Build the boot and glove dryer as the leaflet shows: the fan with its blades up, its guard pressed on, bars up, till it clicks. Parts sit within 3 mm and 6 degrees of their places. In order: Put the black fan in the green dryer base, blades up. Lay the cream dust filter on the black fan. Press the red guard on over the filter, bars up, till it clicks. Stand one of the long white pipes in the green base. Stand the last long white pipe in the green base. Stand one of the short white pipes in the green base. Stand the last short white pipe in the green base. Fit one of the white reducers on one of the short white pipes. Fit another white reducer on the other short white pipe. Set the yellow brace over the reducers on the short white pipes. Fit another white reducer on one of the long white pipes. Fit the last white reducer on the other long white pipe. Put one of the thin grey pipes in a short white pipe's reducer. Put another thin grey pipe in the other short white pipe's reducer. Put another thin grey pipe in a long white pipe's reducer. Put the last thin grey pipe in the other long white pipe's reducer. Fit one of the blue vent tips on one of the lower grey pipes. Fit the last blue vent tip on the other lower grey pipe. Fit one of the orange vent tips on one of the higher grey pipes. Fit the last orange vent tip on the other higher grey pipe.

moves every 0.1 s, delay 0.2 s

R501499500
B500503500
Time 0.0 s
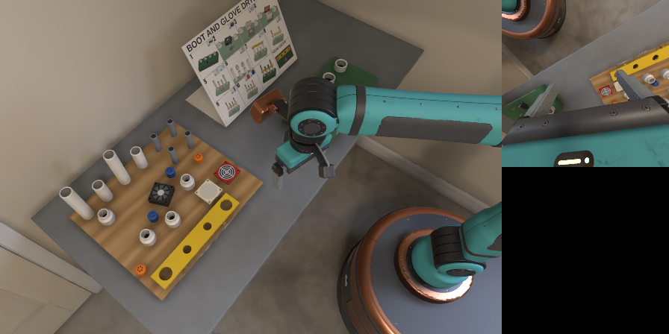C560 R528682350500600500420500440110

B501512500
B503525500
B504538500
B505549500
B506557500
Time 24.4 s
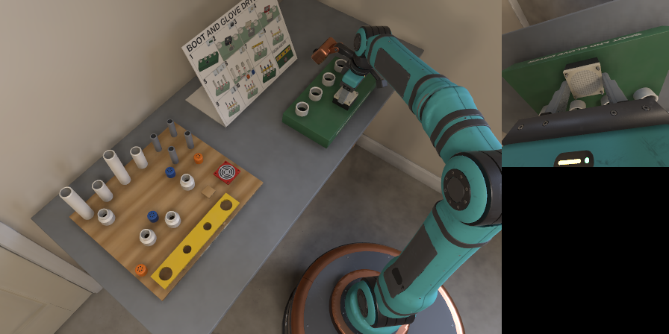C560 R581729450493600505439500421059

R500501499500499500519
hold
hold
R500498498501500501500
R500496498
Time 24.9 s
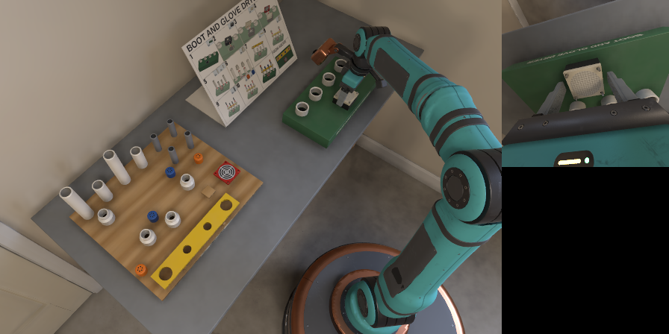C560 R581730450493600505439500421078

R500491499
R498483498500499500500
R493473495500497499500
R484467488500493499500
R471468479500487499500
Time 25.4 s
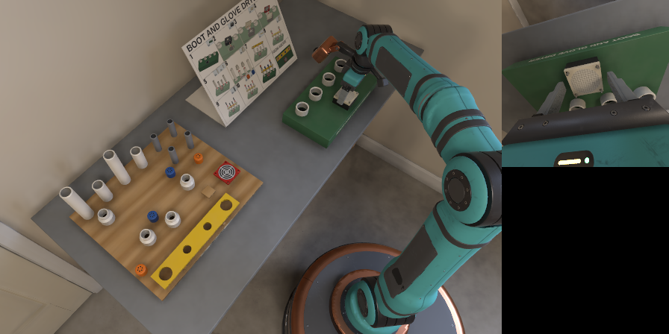C560 R580727450492600505440500420078

R460476472500482499500
R453486467499479499500
R450495465499477499500
R449501464499477499500
R449505463499476500500
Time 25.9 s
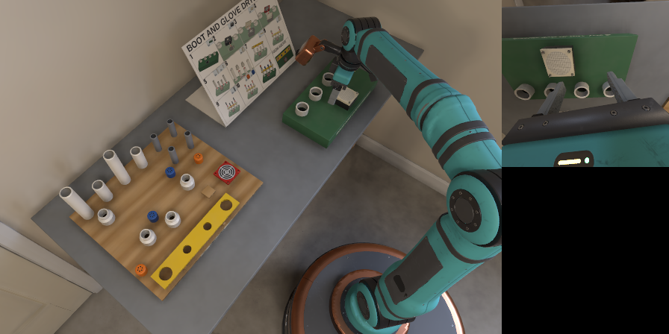C560 R567717440493600503458500409078

R449507464499477500500
R449507464499477500500
R448506464500477499500
R448506464500476499500
R449507464500476499500
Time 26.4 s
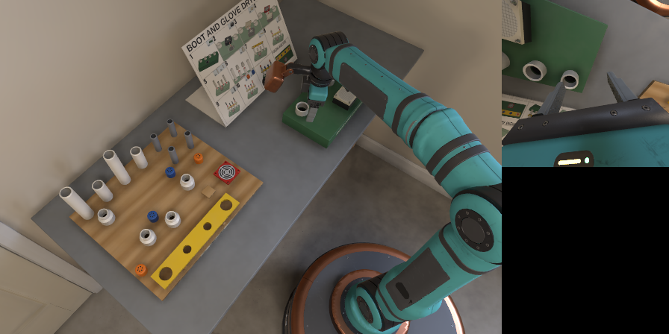C560 R545719426494600500492500400078

R449508464500476499500
R449508464500477500500
R449507464500477500500
R449508465500477500500
R449508465500476499500
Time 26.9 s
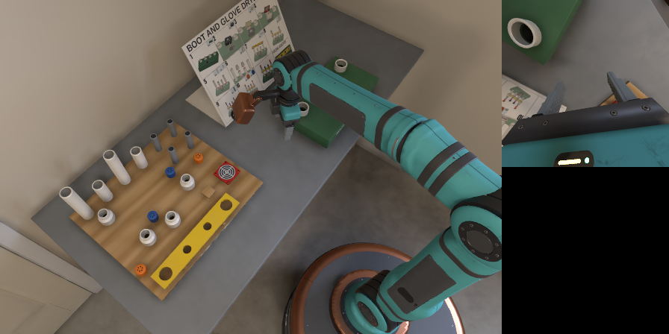C560 R523722411497600500526500403078

R449509465500476499500
R449510465500476499500
R450511465500477500500
R452512467500478500500
R456513470500480500500
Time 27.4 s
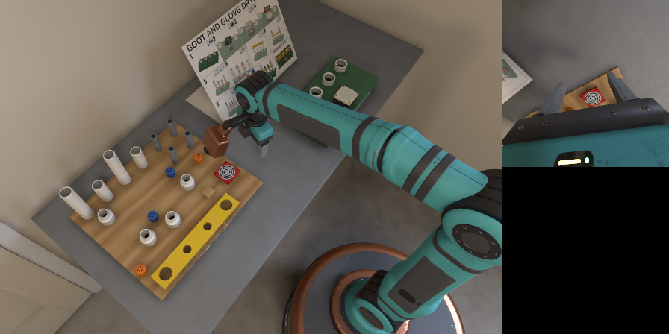C560 R502726396499600499558500418078

R462514474500483500500
R471515479500486500500
R480516485500490500500
R489514492
R496510497
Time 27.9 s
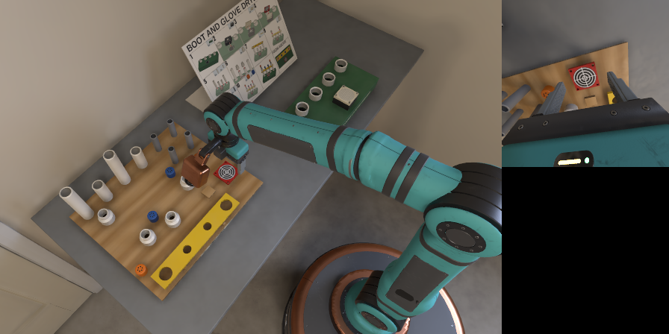C560 R485732385500600500577500437078

hold
R501501500
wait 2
R501501500
R501504500
R501510500
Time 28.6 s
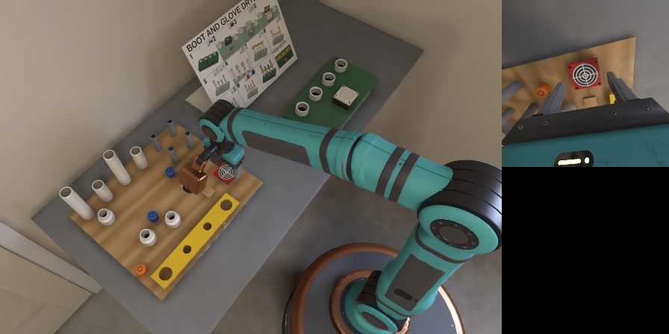C560 R483736384500600500579500439078

R501515500
R501518500
R501515500
R501510500
hold
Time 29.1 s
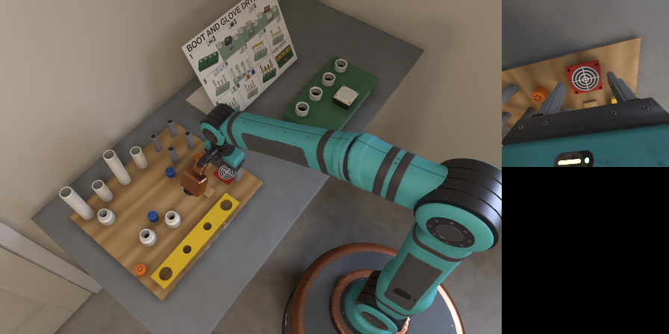C560 R483741384500600500579500439078

hold
R501499499
hold
hold
R501498500500500500469
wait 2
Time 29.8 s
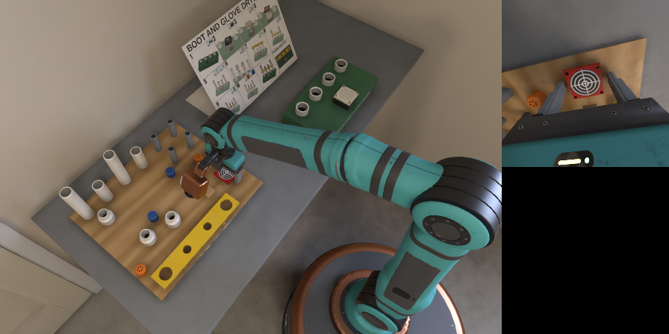C560 R483744384500600500579500439078

hold
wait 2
R501497499
R501492500
R503485501500501501500
R509474506500504501500
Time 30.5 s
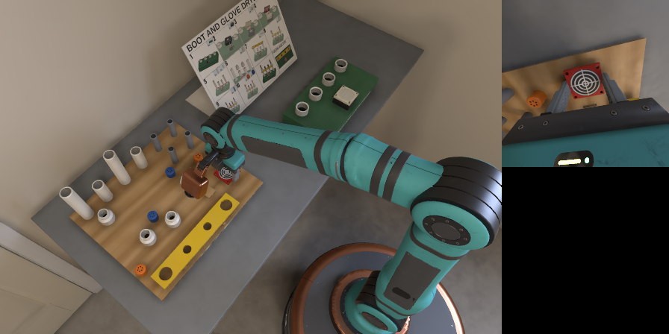C560 R483743384500600500579500439059

R519467512500509500500
R532464521500515500500
R542467528500519500500
R549473532500522500500
R551478533501523499500
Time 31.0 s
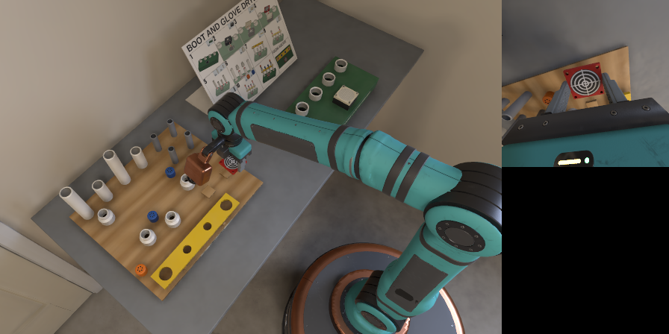C560 R490732388499600499572500430059

R552483534501523499500
R551485534501523499500
R551488534500523500500
R551489534500523499500
R552490534501523499500
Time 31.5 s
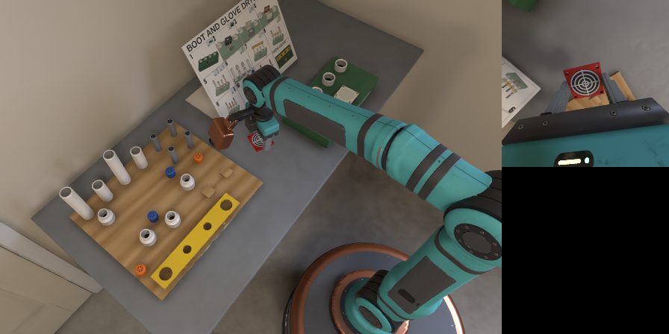C560 R511724403499600500545500411059

R552490534501523499500
R552491534501523499500
R551491534501523500500
R551492534501523499500
R551492534500524499500
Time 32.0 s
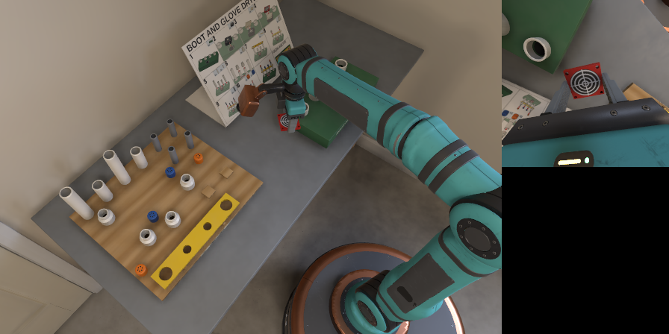C560 R532720417499600500512500401059

R551492534500524499500
R551493534500523499500
R551493534501523499500
R551495534501523499500
R550495534501523499500
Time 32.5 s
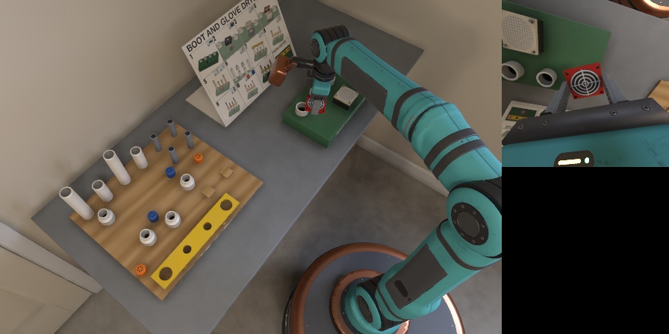C560 R554717431499600500478499402059

R548497532500522499500
R544499529500520499500
R537503524500517500500
R529507519501513500500
R520509513501509500500
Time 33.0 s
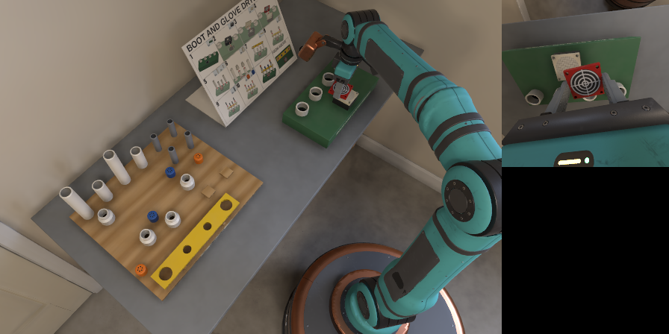C560 R574716445500600499448499415059

R512510507501505499500
R505508503
R501504500
hold
hold
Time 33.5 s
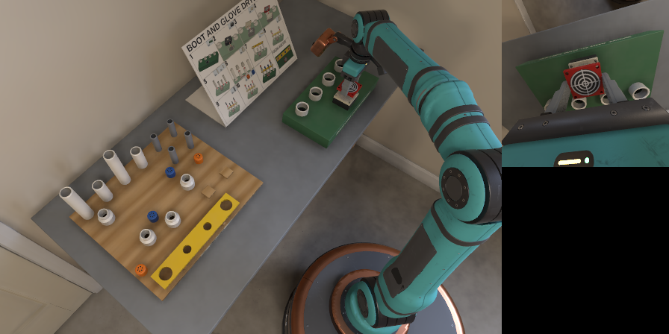C560 R581720450500600500439500421059

hold
R499500499
R499504498
R499509498
R499513498
R499515499
R499516499
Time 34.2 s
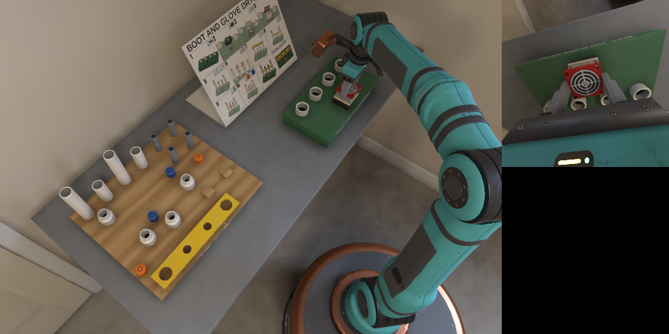C560 R581722450500600500439500421059

R500515499
R500515499
R500514499
R500517500
R500519500
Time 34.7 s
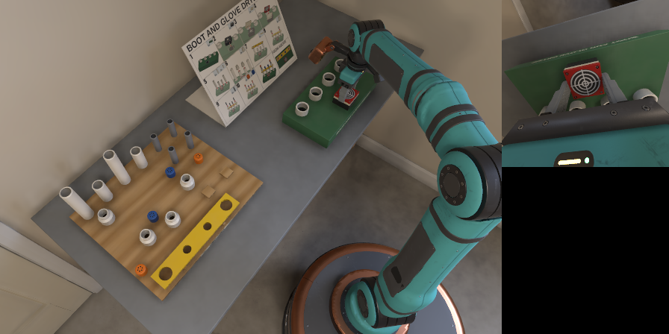C560 R581727450500600500439500421059

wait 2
R500513500
R500508499
R500504499
R500501500499499500519
hold
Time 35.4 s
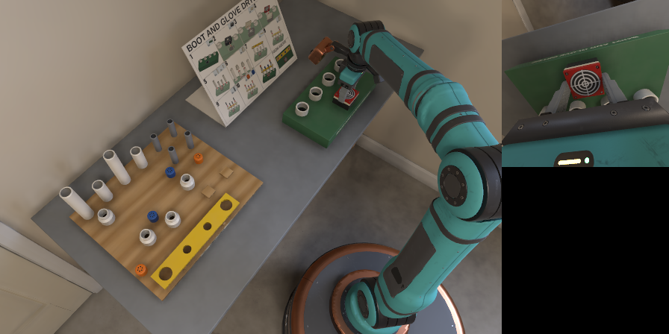C560 R581728450500600501439501421059

hold
hold
R500496497
R500492498
R499486498
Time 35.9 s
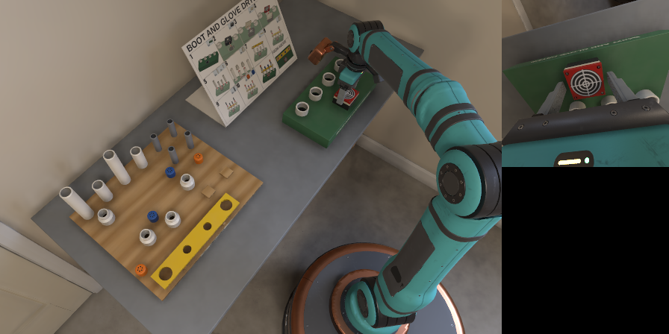C560 R581728450500600500440500420078

R496474497500501500500
R489463494500502500473
R476455489501504500500
R462455483500506500500
R450461479500507500500
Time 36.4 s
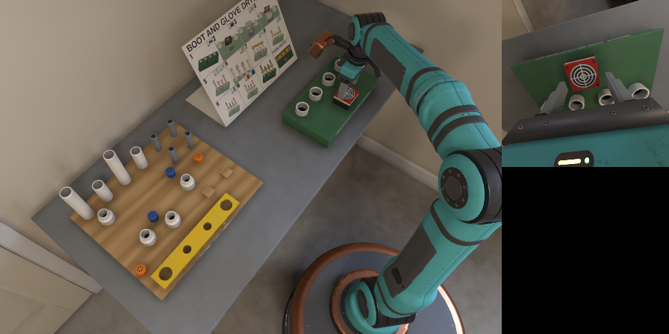C560 R579720449500600500439500421061

R443469476500508500500
R439476474500509500500
R437481472500510501500
R436487472500510501500
R436490473500510501500
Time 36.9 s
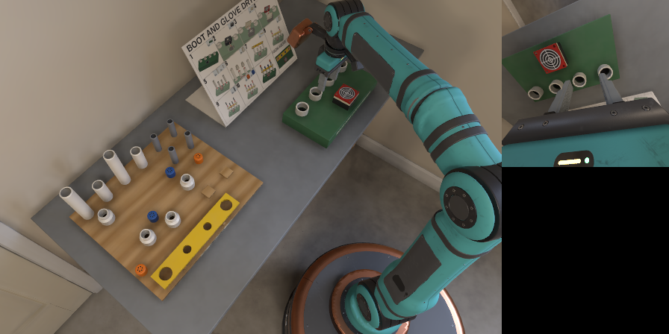C560 R557705440501600500430501428051

R435493473500509500500
R435494473500509500500
R435495472500509501500
R435496472500510501500
R435496472500510501500
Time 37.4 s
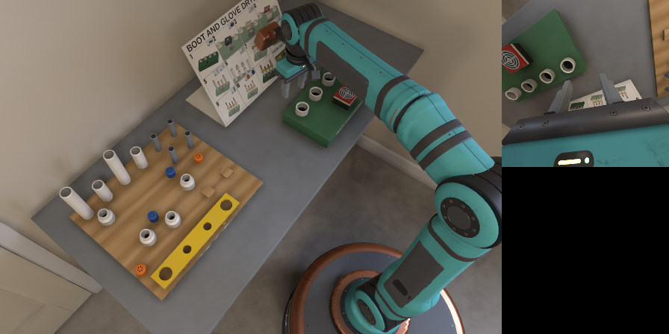C560 R529702429501600500421501439051

R435496473500510501500
R435496473500510501500
R436495473500510501500
R436496473499510501500
R436496473499509500500
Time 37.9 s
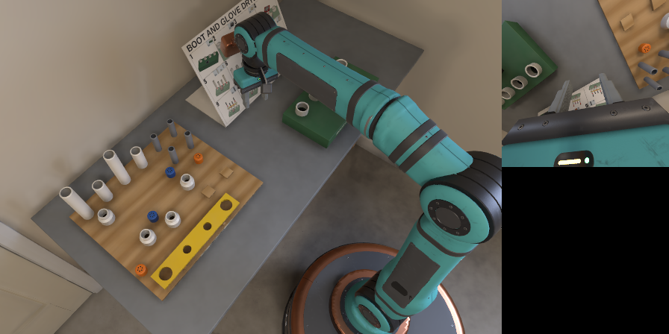C560 R502700418500600501413501451051

R436495473499509500500
R435496473500509500500
R436495472500510501500
R436495472500510501500
R436495473500510501500
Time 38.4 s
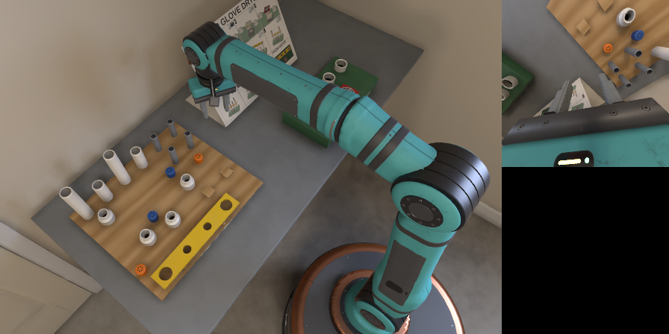C560 R474699407501600500407501464051

R436496473500510501500
R436496473500510501500
R436496473499510501500
R436496473499509501500
R436498474499509500500
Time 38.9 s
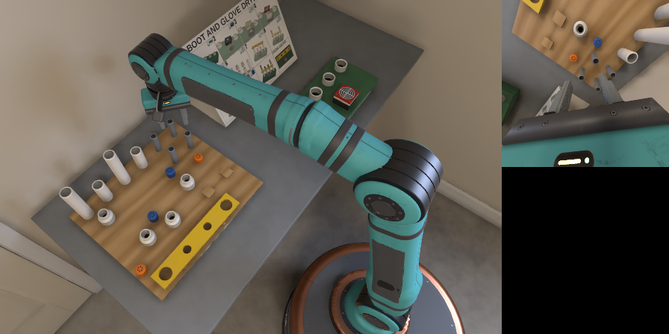C560 R447697395500600501402501478051

R437499473500509500500
R439500474500510500500
R444502476500509501500
R451504479500508501500
R461507483500506501500
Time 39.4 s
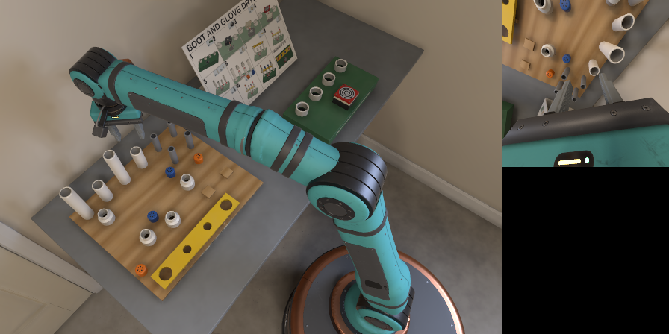C560 R419697384501600500400501492051

R471510487500504501500
R484511492
R493509497
R499505499
hold
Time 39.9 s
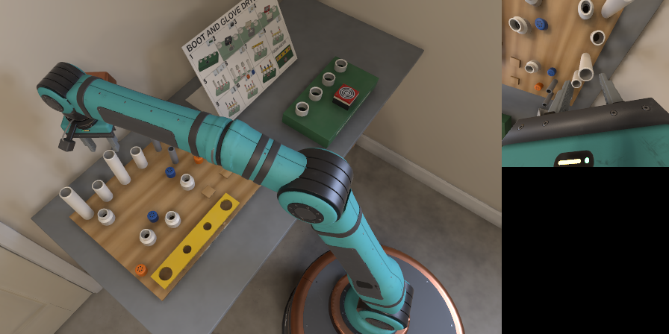C560 R405701378500600501400500500051

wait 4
R502498499
R503497499
hold
hold
hold
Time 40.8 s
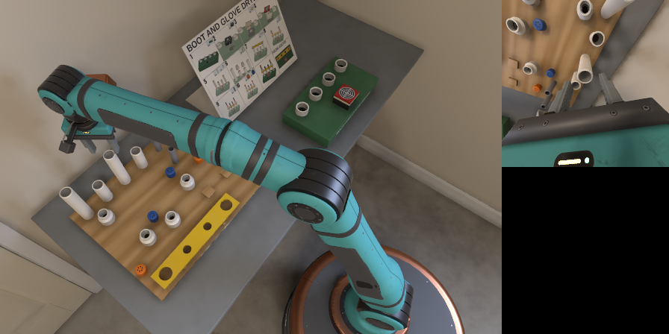C560 R405703378500600500400500499051

hold
R502502500
R502508500
R502519500499501500500
R502528500
R502532500
R502529500500500500500
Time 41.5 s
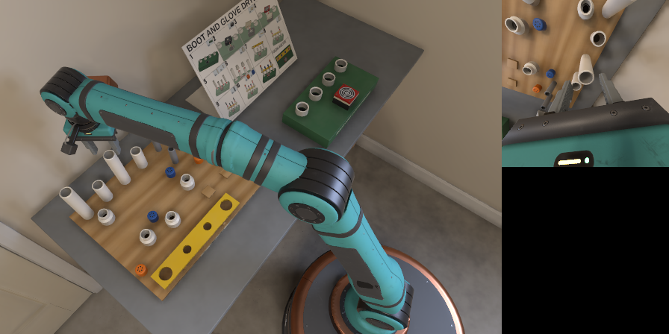C560 R405704378500600500400500499051

R501522500
R501514500
R501507500
hold
hold
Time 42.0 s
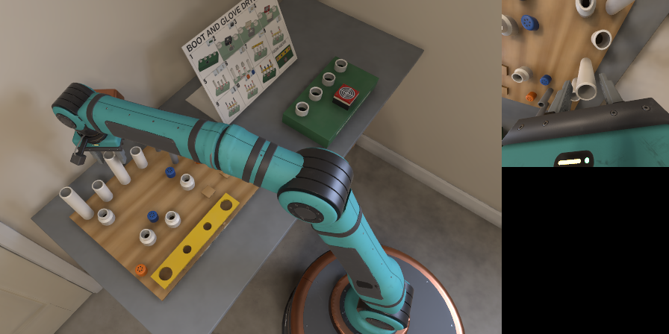C560 R405717378500600500400500500051

hold
R501498500500500500474
hold
hold
hold
hold
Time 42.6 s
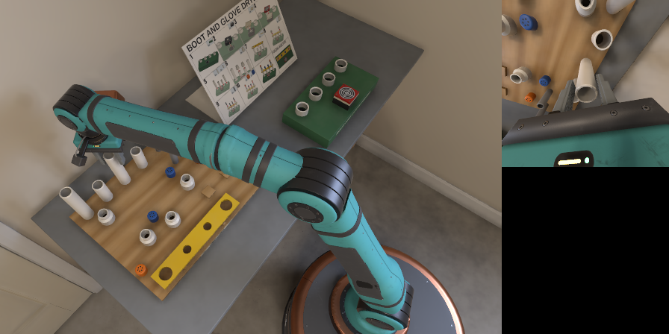C560 R405718378500600500400500500033

hold
R502497499500500500490
R502493499
R502487500
R502474500
R504461502
R510447505500499500500
R519440511500497500500
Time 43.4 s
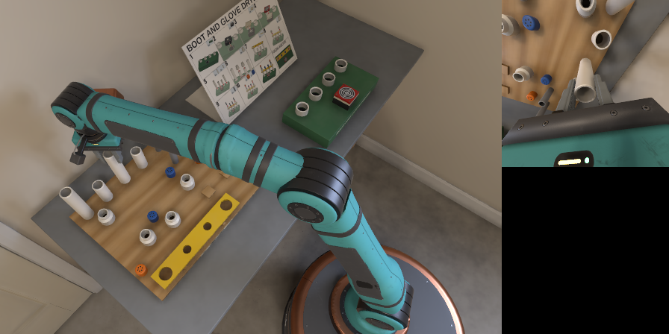C560 R405715378500600500400500500032

R531442518500495500500
R542449525500494500500
R550461531500493500500
R555471534500492500500
R558480536500491500500
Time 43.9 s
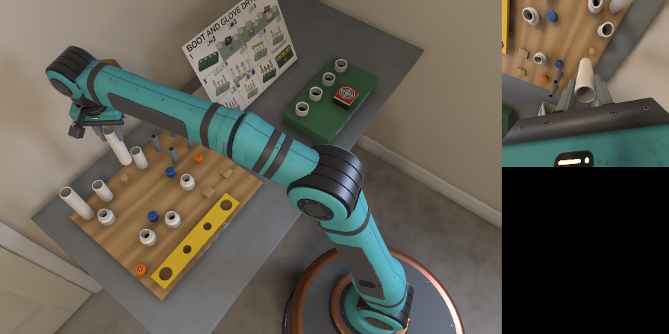C560 R414693384500600500400500495032

R560486537500491500500
R561491537501491500500
R562495537501492500500
R562498537501491500500
R562500537500491500500
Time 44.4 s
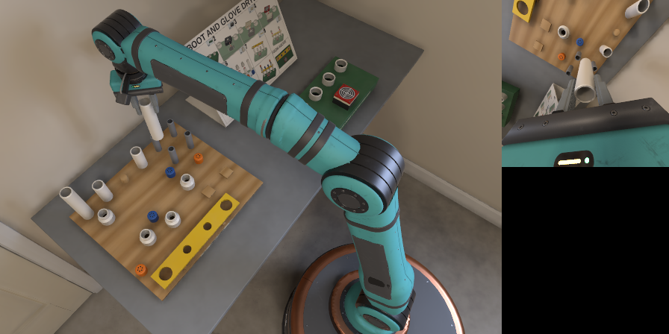C560 R437684399500600499401500483032

R561500537500491500500
R561501537500491500500
R562500537501491500500
R562501538501491500500
R562500538501491500500
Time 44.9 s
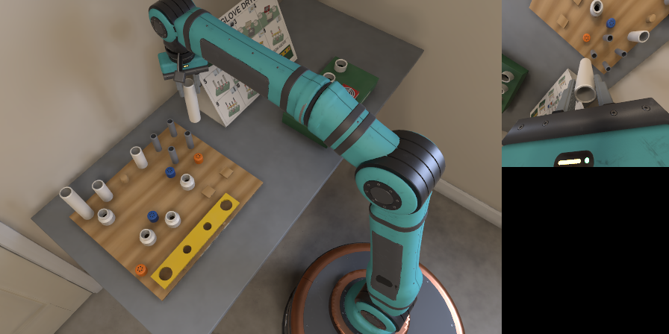C560 R463684414500600499405500470032

R561501538500491500500
R561501537500491499500
R561500537500491499500
R561501537501491499500
R561501537501491500500
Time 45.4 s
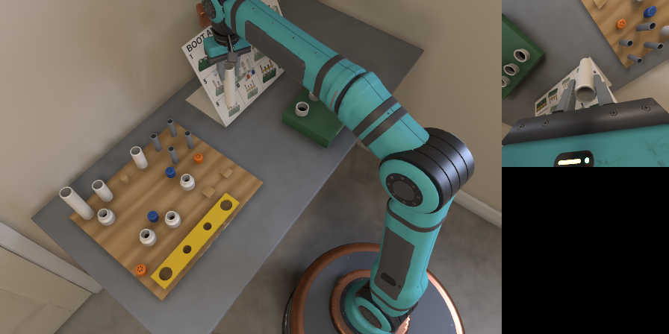C560 R489685431499600499409499458032

R560501537501492500500
R560501536500492500500
R560501537500491500500
R561501537500491499500
R561501537501491499500
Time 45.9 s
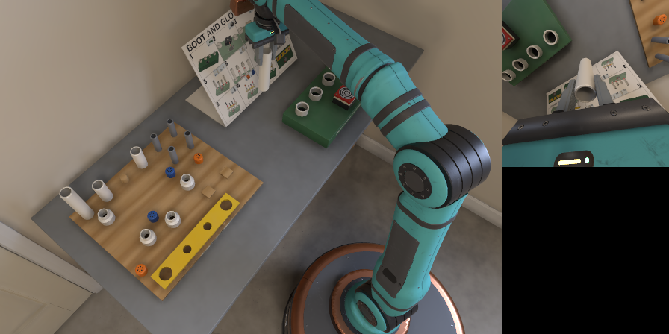C560 R514686446500600500416500446032

R561501536501491499500
R560501536500491500500
R560501536500491500500
R560502537500491500500
R560503537501491499500
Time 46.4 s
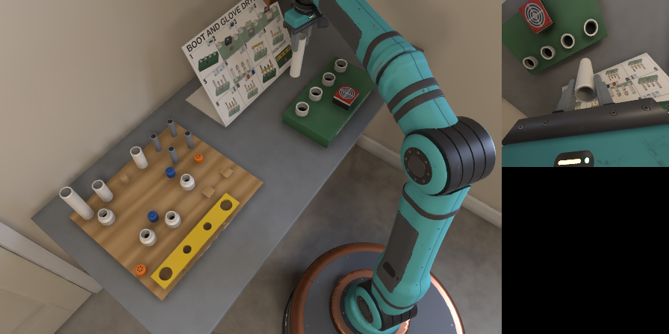C560 R540687462500600500424500435032

R560504536501491499500
R558505535501492499500
R554506532500492500500
R548508529500493500500
R538510522500494500500
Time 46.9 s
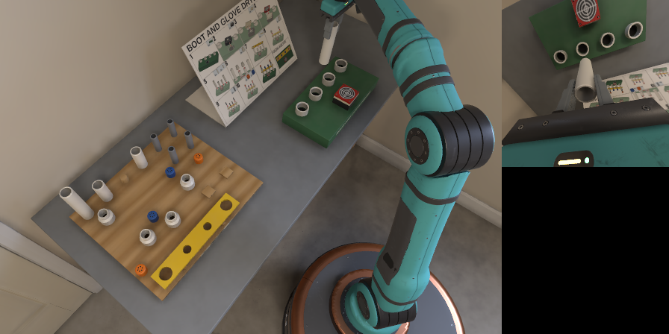C560 R566689478500600500433500426032

R528513516500496499500
R517512509
R508511504
hold
R500502499
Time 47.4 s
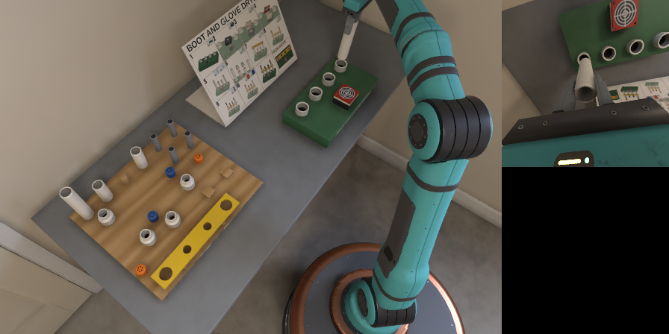C560 R581694488500600500439500421032

hold
hold
R499501498
R499505498
R499511498
R499516498
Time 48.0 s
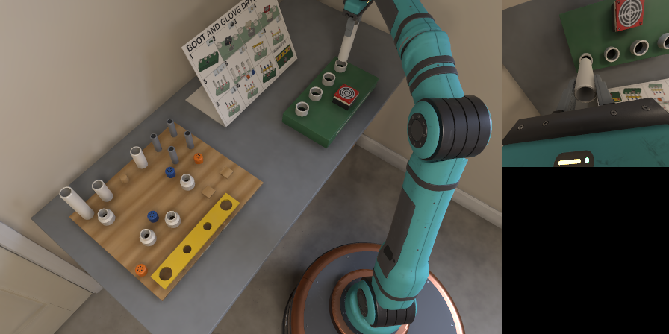C560 R582697488500600500439500421032

R499519499
R499520499
R500518499
R500516499
R500510499
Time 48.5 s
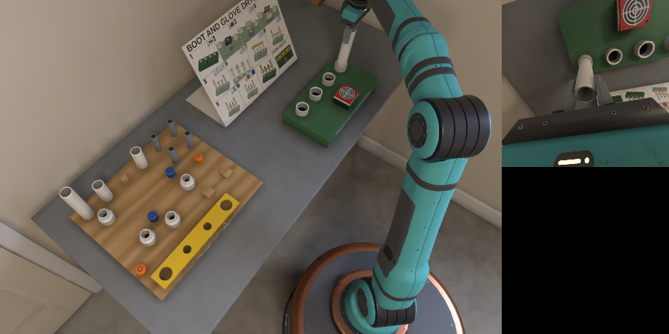C560 R582705488500600499439500421032

hold
hold
R500502499501499500500
R500501499501496500500
R500500499501494500500
R500500499500500500500
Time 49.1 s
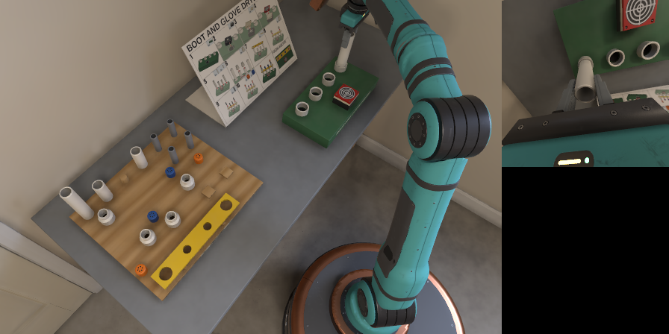C560 R582708488500600499439500421032

R500500499500509500500
R500501499500507500500
R500502499501498500500
R500502499500494500500
R500502499500498500500
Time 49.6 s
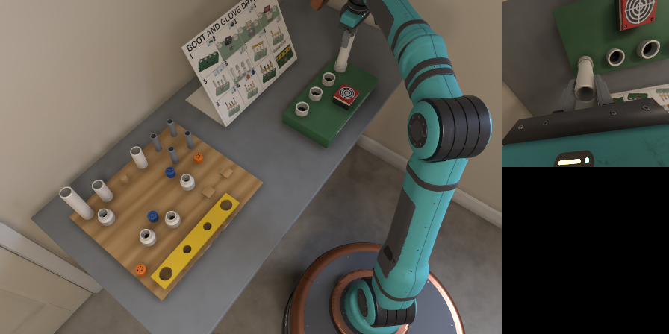C560 R582708488500600500437500423032

hold
hold
hold
R500498499
hold
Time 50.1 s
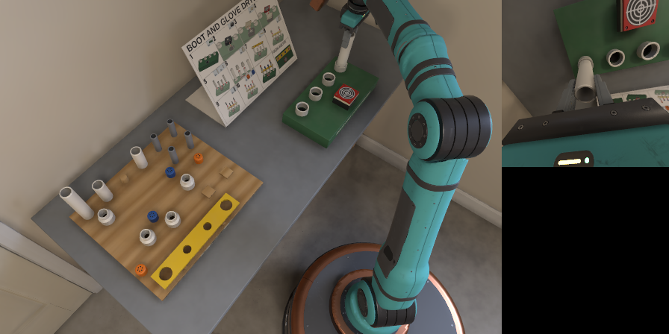C560 R582708488500600500439500420032

hold
hold
R500499498501500500519
hold
hold
R500498499
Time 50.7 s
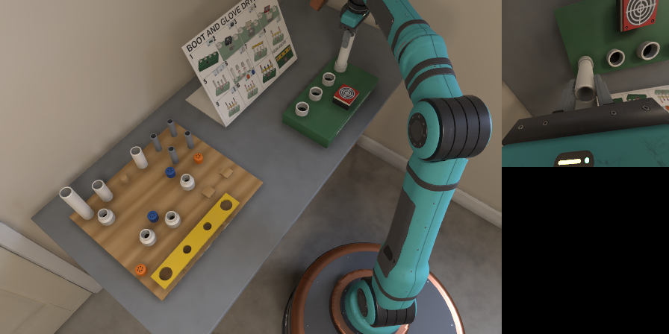C560 R582708488500600500439500420032

hold
R500495499
R500491499
R500479499
R499465499
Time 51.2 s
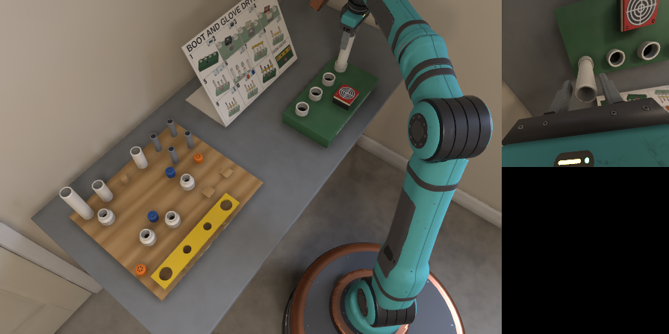C560 R582708488500600500439500420051

R496454496500501500500
R489451492
R475457482500503500500
R460465471500505500500
R446475461500507500500
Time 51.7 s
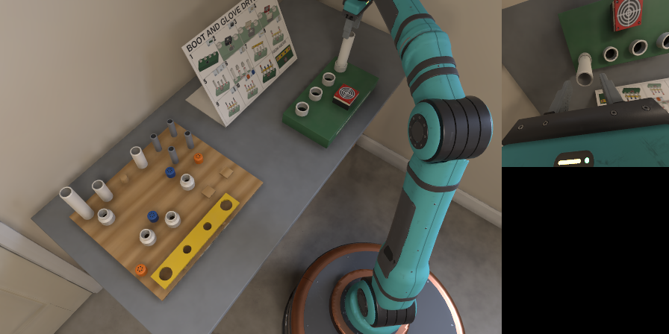C560 R581694488500600500439500421051

R440483455500508500500
R436491454500508500500
R436496453500509500500
R435499454500509500500
R435501453500509501500
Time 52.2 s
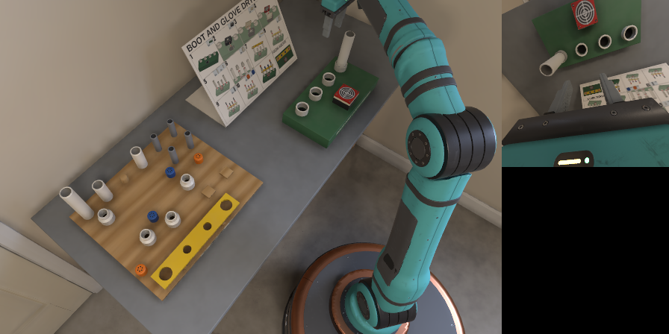C560 R560684473500600500432500427051

R435502454500508501500
R435502453500508501500
R435503453500508501500
R435503453500509501500
R436503453500509501500
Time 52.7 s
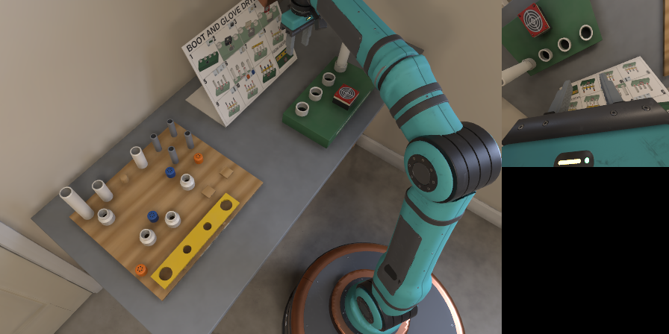C560 R532685454500600500423501436051

R435504454500509500500
R435503454499508500500
R435504454499508500500
R436503454500508501500
R436503454500509501500
